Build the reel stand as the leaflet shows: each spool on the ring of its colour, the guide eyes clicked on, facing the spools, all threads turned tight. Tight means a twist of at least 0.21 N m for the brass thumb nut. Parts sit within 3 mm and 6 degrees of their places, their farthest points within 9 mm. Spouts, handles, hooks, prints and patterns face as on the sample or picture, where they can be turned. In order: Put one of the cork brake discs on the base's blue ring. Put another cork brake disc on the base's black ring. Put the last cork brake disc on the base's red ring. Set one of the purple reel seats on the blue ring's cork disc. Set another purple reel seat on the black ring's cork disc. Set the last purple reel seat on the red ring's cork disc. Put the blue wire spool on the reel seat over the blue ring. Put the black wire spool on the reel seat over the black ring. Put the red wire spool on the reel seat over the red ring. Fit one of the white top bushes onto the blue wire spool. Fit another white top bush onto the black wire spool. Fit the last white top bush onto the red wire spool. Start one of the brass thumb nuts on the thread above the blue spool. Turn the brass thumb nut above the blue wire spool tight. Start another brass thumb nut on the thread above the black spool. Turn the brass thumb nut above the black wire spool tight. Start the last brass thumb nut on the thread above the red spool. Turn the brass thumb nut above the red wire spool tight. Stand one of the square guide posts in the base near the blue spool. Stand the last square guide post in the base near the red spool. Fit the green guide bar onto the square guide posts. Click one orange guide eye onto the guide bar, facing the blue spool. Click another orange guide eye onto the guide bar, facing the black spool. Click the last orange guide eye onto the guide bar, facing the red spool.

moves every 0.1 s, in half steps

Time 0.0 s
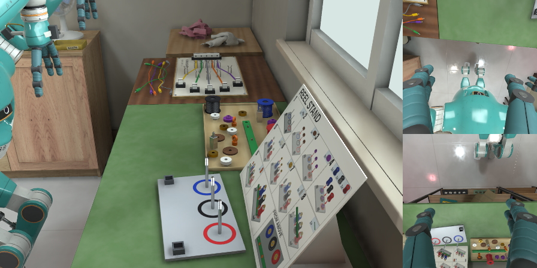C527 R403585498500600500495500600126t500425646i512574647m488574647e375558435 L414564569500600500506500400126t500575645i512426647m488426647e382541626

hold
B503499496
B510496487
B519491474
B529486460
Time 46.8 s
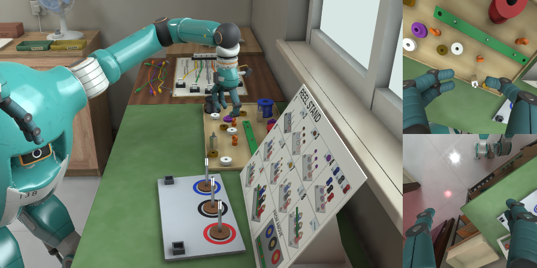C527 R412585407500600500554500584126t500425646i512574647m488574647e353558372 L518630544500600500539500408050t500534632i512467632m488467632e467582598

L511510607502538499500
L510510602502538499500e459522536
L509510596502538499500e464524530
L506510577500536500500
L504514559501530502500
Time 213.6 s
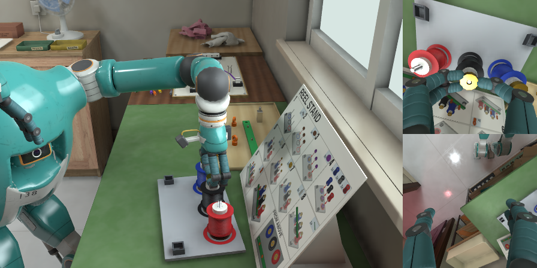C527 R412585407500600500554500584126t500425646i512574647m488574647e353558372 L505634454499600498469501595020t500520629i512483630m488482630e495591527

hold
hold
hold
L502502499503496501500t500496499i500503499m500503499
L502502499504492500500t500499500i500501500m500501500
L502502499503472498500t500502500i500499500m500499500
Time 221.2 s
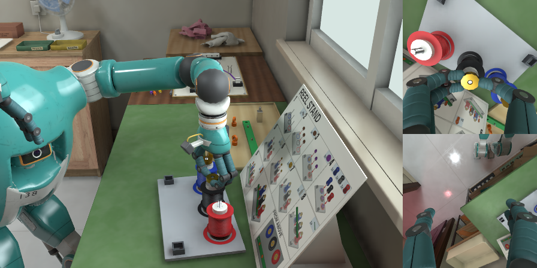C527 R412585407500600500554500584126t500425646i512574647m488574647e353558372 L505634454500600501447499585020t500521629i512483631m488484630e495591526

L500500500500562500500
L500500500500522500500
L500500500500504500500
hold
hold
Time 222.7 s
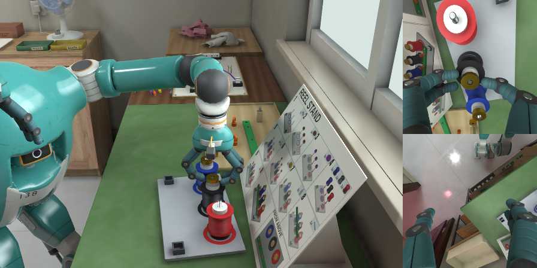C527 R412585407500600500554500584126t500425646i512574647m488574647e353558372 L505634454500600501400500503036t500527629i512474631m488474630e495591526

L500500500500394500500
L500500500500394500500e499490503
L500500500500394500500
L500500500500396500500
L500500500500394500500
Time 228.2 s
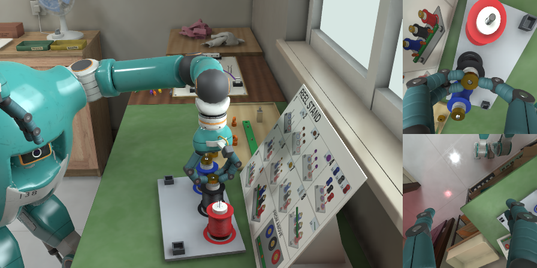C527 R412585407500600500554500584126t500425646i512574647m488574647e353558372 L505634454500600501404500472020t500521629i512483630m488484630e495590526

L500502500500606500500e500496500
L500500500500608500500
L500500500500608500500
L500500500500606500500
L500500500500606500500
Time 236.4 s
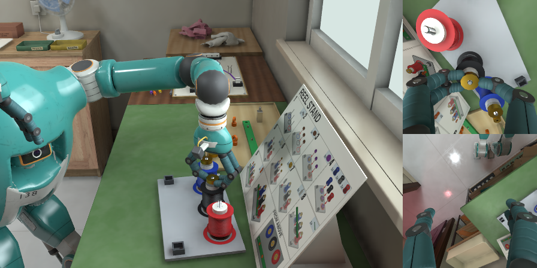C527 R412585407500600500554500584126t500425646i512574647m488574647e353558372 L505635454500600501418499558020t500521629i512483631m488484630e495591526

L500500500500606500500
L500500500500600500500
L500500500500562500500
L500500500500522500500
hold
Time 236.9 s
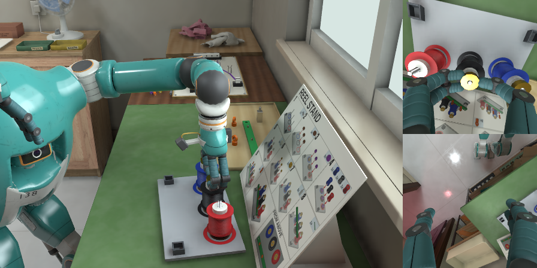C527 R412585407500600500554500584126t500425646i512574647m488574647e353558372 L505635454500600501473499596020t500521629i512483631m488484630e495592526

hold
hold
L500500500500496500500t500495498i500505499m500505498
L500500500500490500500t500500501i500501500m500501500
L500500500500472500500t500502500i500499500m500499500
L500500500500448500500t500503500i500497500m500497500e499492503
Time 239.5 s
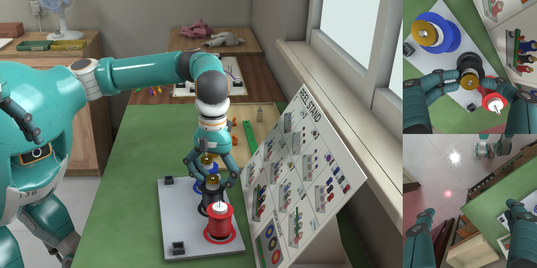C527 R412585407500600500554500584126t500425646i512574647m488574647e352558372 L505635454500600500588500453035t500527630i512475631m488475631e494587526

L500500500500394500500
L500500500500396500500e497486499
L500498500500396500500
L500498500500394500500
L500500500500394500500
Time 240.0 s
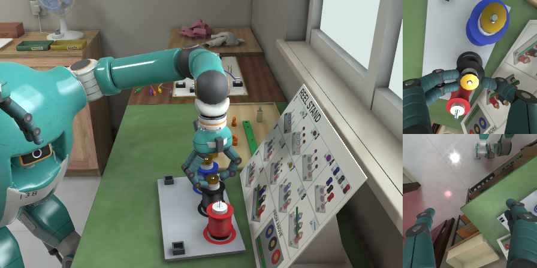C527 R412585407500600500554500584126t500425646i512574647m488574647e353558372 L505635454500600501587499549035t500527630i512475631m488475631e494585527

L500500500500394500500
L500500500498394501500
L500500500498402501500
L500500500500440500500
L500500500500480500500
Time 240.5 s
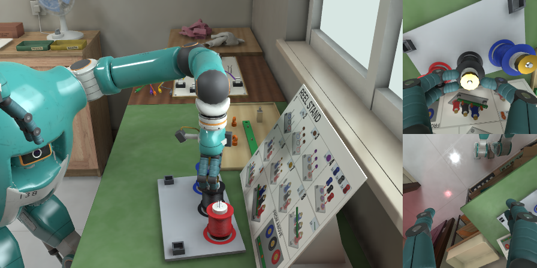C527 R412585407500600500554500584126t500425646i512574647m488574647e353558372 L505635454500600500520500598035t500527630i512475631m488475631e494584527

L500500500500496500500
hold
hold
L500500500500504500500t500496500i500505500m500504500
L500500500500506500500t500495500m500505500
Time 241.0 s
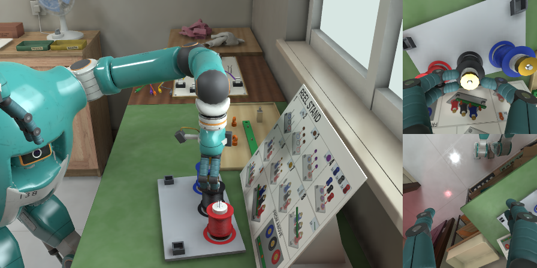C527 R412585407500600500554500584126t500425646i512574647m488574647e353558372 L505635454500600500519500598035t500526630i512475631m488475631e494584527

L500500500500506500500i500505500m500505500
L500500500500506500500t500497500i500505500m500505500
L500500500500506500500t500502500i500505500m500505500
L500502500500508500500i500505500m500505500
L500502500500518500500i500500499m500505500
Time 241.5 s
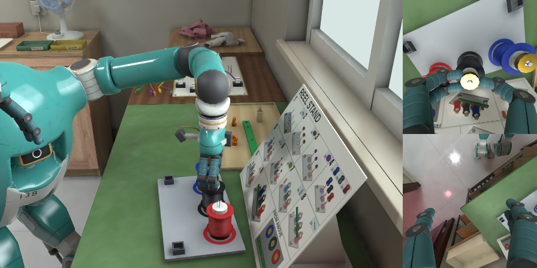C527 R412585407500600500554500584126t500425646i512574647m488574647e353558372 L505635454500600500526500597025t500524630i512482631m488482631e494584527

L500502500502534499500t500496498i500503498m500502499
L499500503502564499500t500491496i500506496m500505497
L499500503500592500500t500488494i500510495m500507495
L499500503500604500500t500490495i500509496
L498500501500606500500t500490496i500510496m500509496e500498500
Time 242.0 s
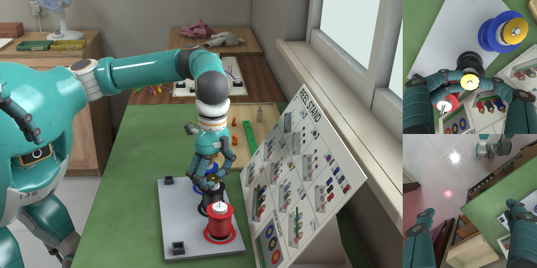C527 R412585407500600500554500584126t500425646i512574647m488574647e353558372 L505635454500600501579500561020t500521628i512483630m488484630e494586527

L498498501500608500500
L501498502500608500500
L501500502500606500500
L501500502500606500500
L501500502500608500500
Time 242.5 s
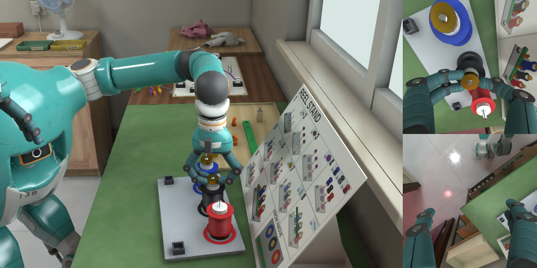C527 R412585407500600500554500584126t500425646i512574647m488574647e353558372 L505635454500600501594500466020t500521629i512483630m488484630e494587526

L501500502500606500500
L501500502500606500500
L503500501500606500500
L503500501500606500500
L503500501500606500500
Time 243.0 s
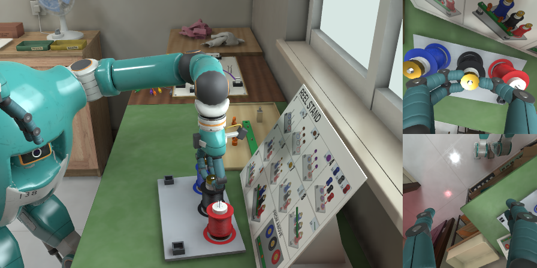C527 R412585407500600500554500584126t500425646i512574647m488574647e353558372 L504635454500600501522501402020t500521629i512483630m488484630e495589526

L503500501498606501500e502498503
L503500501498606501500
L502500499499606498500
L502500499500606500500
L502500499500606500500
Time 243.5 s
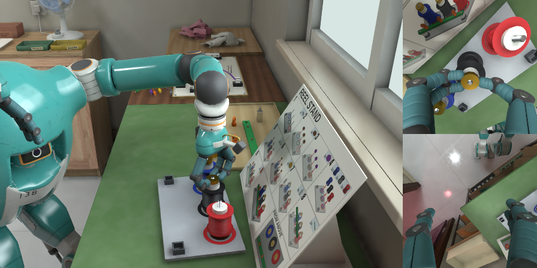C527 R412585407500600500554500584126t500425646i512574647m488574647e353558372 L505635454500600501429500429020t500521629i512483630m488484630e495590526

L502500499500608500500
L501500497500606500500
L501500497500606500500
L501500497500608500500
L499500498500608500500
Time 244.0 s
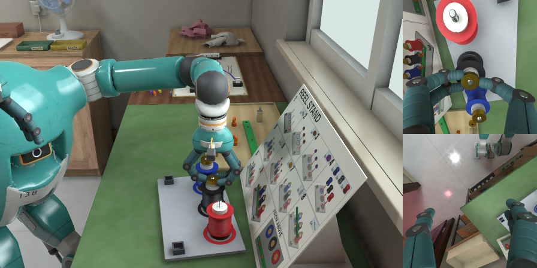C527 R412585407500600500554500584126t500425646i512574647m488574647e353558372 L505635454500600501402500522020t500521629i512483630m488485630e495591526

L499500498500606500500
L499500498500606500500e500500500
L499500498500608500500
L499500498500600500500
L497500499500562500500
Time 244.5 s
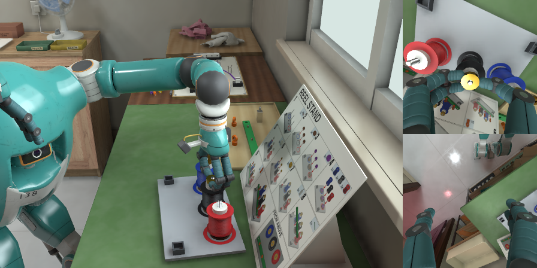C527 R412585407500600500554500584126t500425646i512574647m488574647e353558372 L505635454500600500464500593020t500521629i512483630m488484630e495592526

L497500499500522500500t500490495m500507497
hold
hold
hold
L498500501500496500500t500495498i500505498m500504499
L498500501500490500500t500500501i500501500m500501500
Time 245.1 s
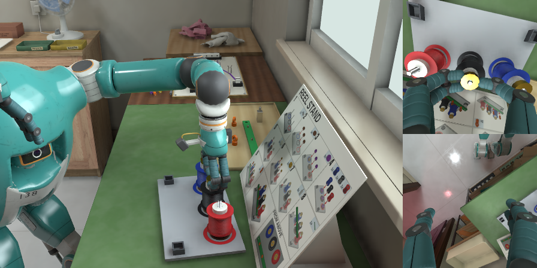C527 R412585407500600500554500584126t500425646i512574647m488574647e353558372 L505635454500600500472500596021t500521629i512483630m488484630e495592526

L497500499500470500500t500502500i500499500m500499500
L498500501500446500500t500503500i500497500m500498500
L500500500501422502500t500504499i500496499m500496499
L500500500501404502500t500506501i500493500m500492500
L500500500502396499500t500503500i500494500m500492500e499490498
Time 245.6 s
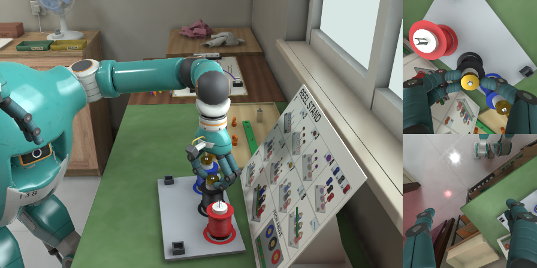C527 R412585407500600500554500584126t500425646i512574647m488574647e353558372 L505635454499600501419499559032t500527630i512477630m488478630e495592526

L501500502502394499500t500501500m500495500
L500500500500394500500
L500500500500394500500t500499500
L500500500499396498500
L500500500499394498500
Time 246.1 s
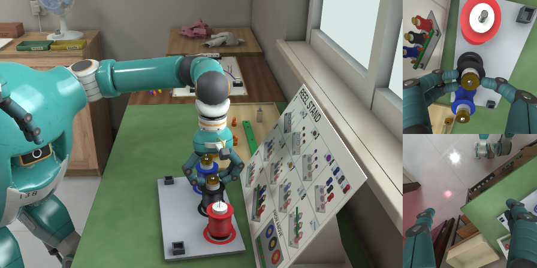C527 R412585407500600500554500584126t500425646i512574647m488574647e353558372 L505635454500600501404500474035t500527629i512474631m488475630e495591526

L500500500500394500500
L500500500500394500500e499490503
L500500500500394500500
L500500500500396500500
L500500500500396500500
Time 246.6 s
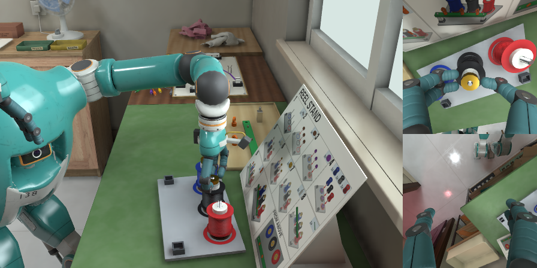C527 R412585407500600500554500584126t500425646i512574647m488574647e353558372 L505635454500600501470501405035t500527629i512474631m488475630e495589526

L500500500500394500500
L500500500500394500500
L500500500500394500500
L500500500500394500500e498492501
L500500500500396500500
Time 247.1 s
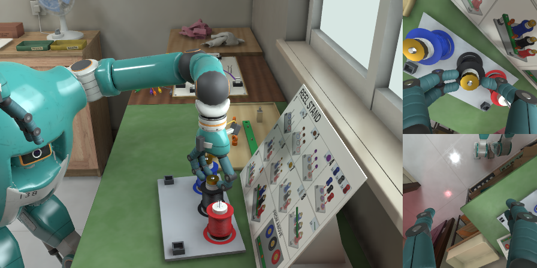C527 R412585407500600500554500584126t500425646i512574647m488574647e353558372 L505635454500600501571501430035t500527629i512474631m488475630e495588526

L500500500500394500500
L500500500500394500500
L500500500500396500500
L500500500500396500500e498488504
L500500500500394500500
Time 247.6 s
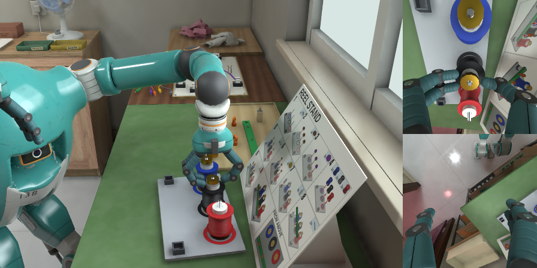C527 R412585407500600500554500584126t500425646i512574647m488574647e353558372 L505635454500600501599500511035t500527629i512474631m488475630e494586527

L500498500500394500500
L500500500500394500500
L500500500500394500500
L500500500500394500500
L500500500500402500500
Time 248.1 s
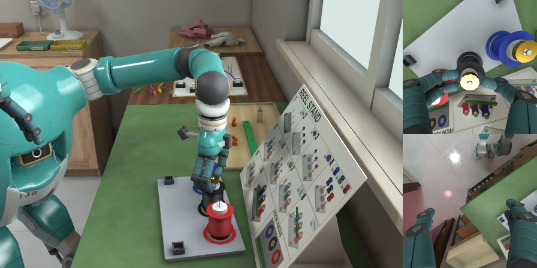C527 R412585407500600500554500584126t500425646i512574647m488574647e353558372 L505635454500600501536499593035t500527629i512474631m488475630e494585527

L500500500500440500500
L500500500500480500500
L500500500500496500500
hold
hold
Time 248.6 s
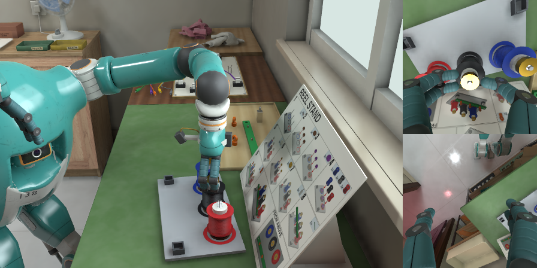C527 R412585407500600500554500584126t500425646i512574647m488574647e353558372 L505635454500600501519499598035t500527629i512474631m488475630e494584527

L500500500500504500500t500496500i500504500m500504500
L500500500500506500500t500495500i500505500m500505500
L500500500500506500500i500505500
L500500500500506500500t500497500i500505500m500505500
L500500500500506500500t500503500i500505500m500505500
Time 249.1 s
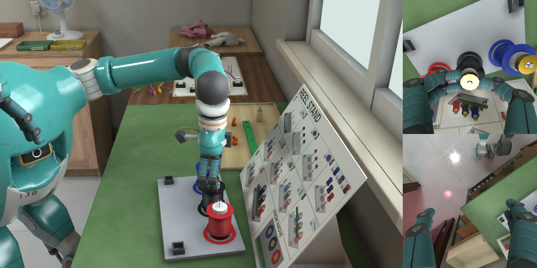C527 R412585407500600500554500584126t500425646i512574647m488574647e353558372 L505635454500600501524499597025t500522630i512480631m488480630e494584527

L500500500500508500500t500503500i500505500m500505500
L500500500500518500500i500505500m500505500
L500500500500534500500t500497499i500502499m500501499
L501502502500564500500t500492497i500504497m500503498
L499502503500590500500t500488495i500507495m500506496e500498500
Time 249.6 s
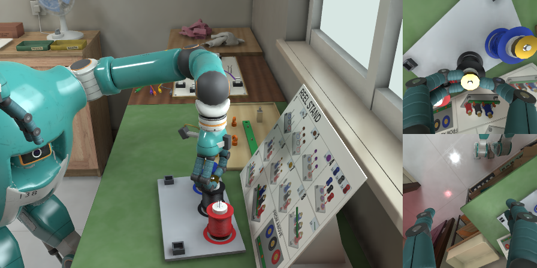C527 R412585407500600500554500584126t500425646i512574647m488574647e353558372 L505635454500600501558500581022t500522629i512483630m488484630e494585527

L499500503500602500500i500508495m500507496
L500498500500606500500t500490496i500510496m500509496
L500500500500606500500
L500500500500604500500
L501500502500604500500m500508497
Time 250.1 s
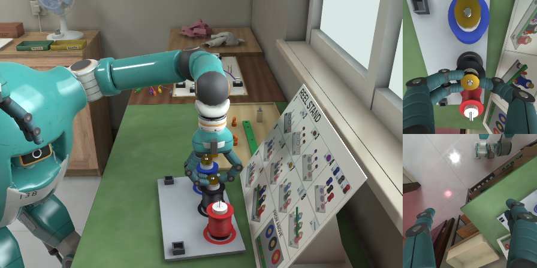C527 R412585407500600500554500584126t500425646i512574647m488574647e353558372 L505635454500600501600500497020t500521629i512483630m488484630e494586526

L501500502500604500500
L501500502500606500500
L501500502500606500500
L501500502500604500500
L501500502500604500500e500500500
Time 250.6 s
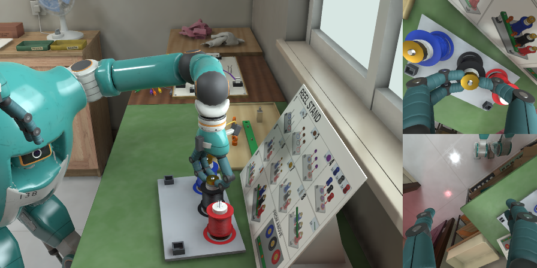C527 R412585407500600500554500584126t500425646i512574647m488574647e353558372 L505635454500600501552501415020t500521629i512483630m488484630e495589526

L503500501500604500500
L503500501500604500500
L502500499498606501500
L502500499498606501500
L502500499500604500500
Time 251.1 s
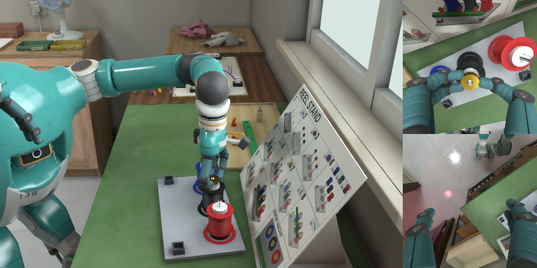C527 R412585407500600500554500584126t500425646i512574647m488574647e353558372 L505635454500600501458500409020t500521629i512483630m488484630e495590526

L502500499499598498500
L502500499500562500500
L502500499500522500500
hold
hold
hold
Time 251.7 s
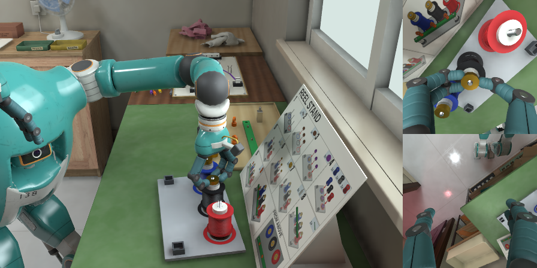C527 R412585407500600500554500584126t500425646i512574647m488574647e353558372 L505635454500600501427500431020t500521629i512484630m488484630e495591526

L502500499500518500500t500485492i500513494m500512494
L502500499500540500500t500482489i500515492m500515492
L502500499500562500500t500480489i500517492m500516492e499496503
L501500497500578500500
L499500498500584500500i500516492
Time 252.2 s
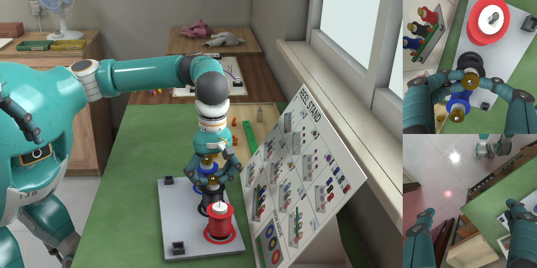C527 R412585407500600500554500584126t500425646i512574647m488574647e353558372 L505635454500600501405500468019t500521629i512484630m488485630e495590526

L500500500500586500500
L500500500500586500500
L499500498500586500500
L499500498501586502500
L499500498501580502500
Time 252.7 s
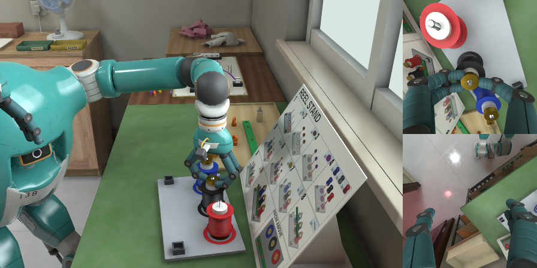C527 R412585407500600500554500584126t500425646i512574647m488574647e353558372 L505635454500600501411500547019t500520629i512484631m488485630e495592526

L500500500500550500500
hold
hold
hold
hold
L499500498500530500500
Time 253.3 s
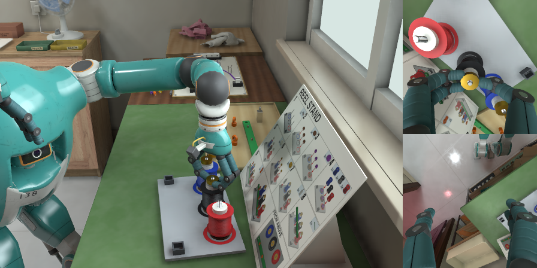C527 R412585407500600500554500584126t500425646i512574647m488574647e353558372 L505635454500600501423500564019t500520629i512484631m488485630e495592526

L499500498500558500500
L500500500500568500500
L500500500500564500500
L500500500500542500500
hold
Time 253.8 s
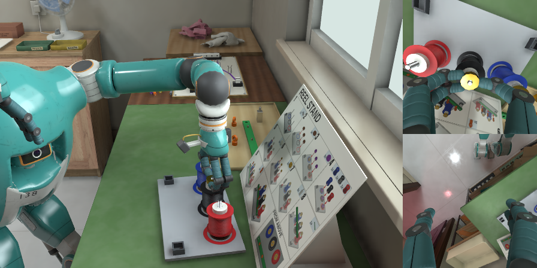C527 R412585407500600500554500584126t500425646i512574647m488574647e353558372 L505635454500600500461500592019t500521629i512483631m488486630e495593526

hold
hold
hold
L496500498500498500500t500490495i500510496m500507497
L496500498500492500500t500501500i500501500m500501500
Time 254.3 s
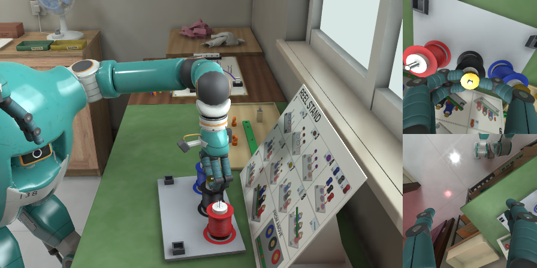C527 R412585407500600500554500584126t500425646i512574647m488574647e353558372 L505635454500600500463500593020t500521629i512483631m488486630e495593526

L496500498500472500500t500501500i500499500m500499500e499490498
L497500499500448500500t500502500i500498500m500498500
L497502499500420500500t500503499i500496499m500497499
L498502501501400502500t500506499i500492499m500491499
L500500500501390502500t500506500i500493500m500490499
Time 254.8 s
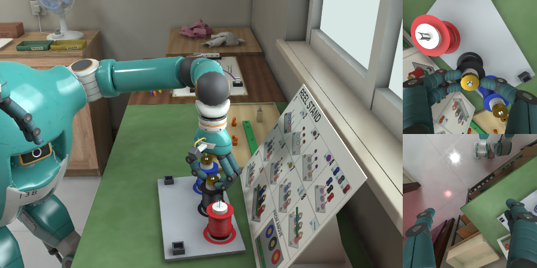C527 R412585407500600500554500584126t500425646i512574647m488574647e352558372 L505635454499600501413499550032t500527629i512477630m488479630e495592526

L501500502500398500500t500502500i500496500m500491500
L500500500500436500500t500499500m500496500
L500500500500476500500t500498500m500500501
hold
hold
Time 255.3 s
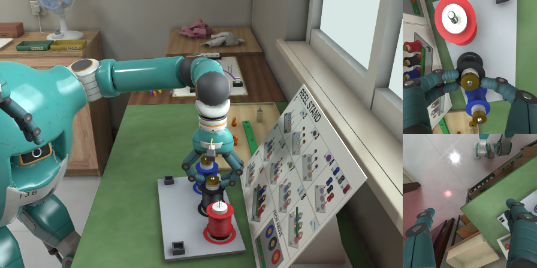C527 R412585407500600500554500584126t500425646i512574647m488574647e352558372 L505635454499600500401499513036t500527629i512475631m488474631e495591526

L500500500500504500500t500495500i500504500m500504500
L500500500500506500500i500505500m500505500
L500500500500506500500i500505500m500505500
L500500500500506500500t500497500i500505500m500505500
Lt500503500i500505500m500505500
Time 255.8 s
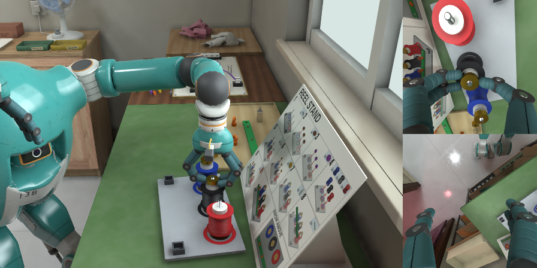C527 R412585407500600500554500584126t500425646i512574647m488574647e352558372 L505635454499600500402499517025t500523629i512481631m488480631e495591526

L501500502500508500500i500505500m500505500
L501500502500520500500i500501500m500502500
L500500500500534500500t500493497i500505497m500505497
L497500499500554500500t500485494i500510495m500509495
L497500499500570500500t500480490i500515492m500514492
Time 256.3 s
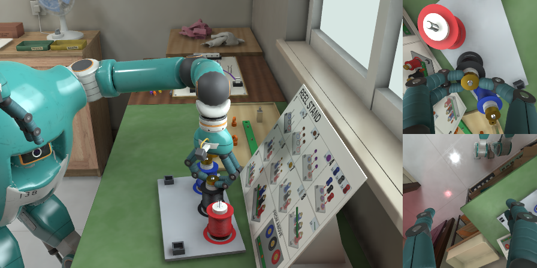C527 R412585407500600500554500584126t500425646i512574647m488574647e353558372 L505636454499600501413499549020t500521628i512483630m488484629e495592526

L499498498500576500500t500486494i500512494m500510495
L499498498499574498500t500486494i500514494m500511495
L498498497500548500500t500484492i500517492m500511495
L495498496500518500500t500483490i500519490
hold
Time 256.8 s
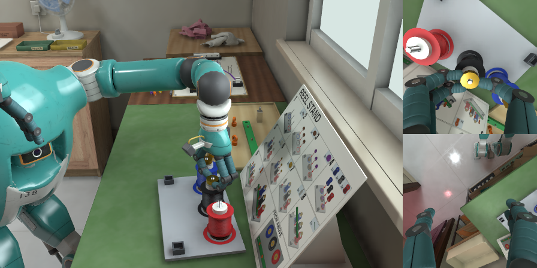C527 R412585407500600500554500584126t500425646i512574647m488574647e353558372 L506636454500600501440499580018t500520628i512482630m488488629e495593526

hold
Lt500483490
hold
hold
Lt500491496i500511496m500505498
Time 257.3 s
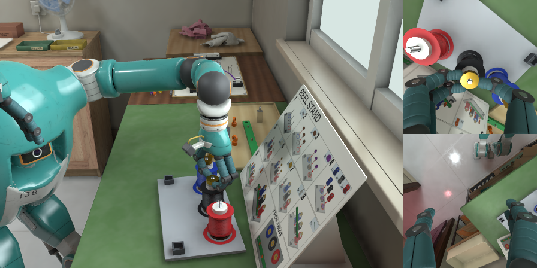C527 R412585407500600500554500584126t500425646i512574647m488574647e353558372 L506636454500600500440500580018t500520628i512481630m488488629e495593526

L495496496t500500499i500501500m500501500
L495494496t500502500i500499500m500499500
L495492496t500502499i500498499m500497499
L495480496t500503500i500497499m500496499
L494464499t500507500i500493500m500488500
